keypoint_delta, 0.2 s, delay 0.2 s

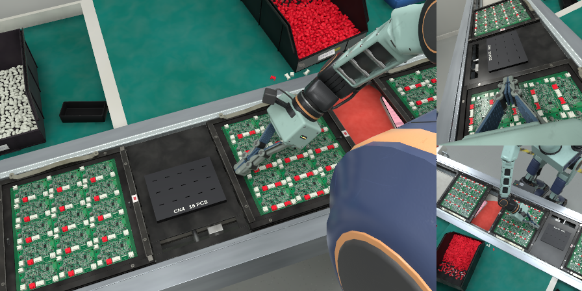R 7 841 608, -67 71 -22, -31 0 95, 0. Base. Camera 898, -4 78 62, 100 6 0

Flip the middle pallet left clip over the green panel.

R502487495502503501502503501 B500500500
